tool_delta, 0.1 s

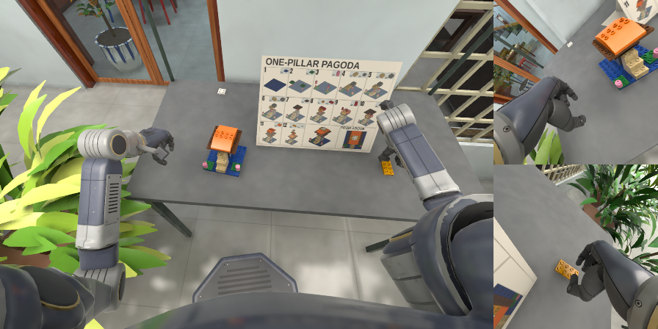R 489 604 368, 0 100 -1, 100 0 -7, 11, tips 17 29 106, 18 65 107, 6 43 74, -10 40 66, -21 39 60. L -253 555 366, 1 100 2, -23 2 -97, 23, tips 15 -20 125, 15 -73 125, 6 -43 74, -10 -40 66, -22 -39 59. Base. Camera 643, 0 86 51, 100 0 0

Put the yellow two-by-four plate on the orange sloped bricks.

R499508503499500505501t500500501i500501501m500500501r500500500l500501499 L500500500500500500501t500500500i500500500m500500500r500500500l500500500 B500500500
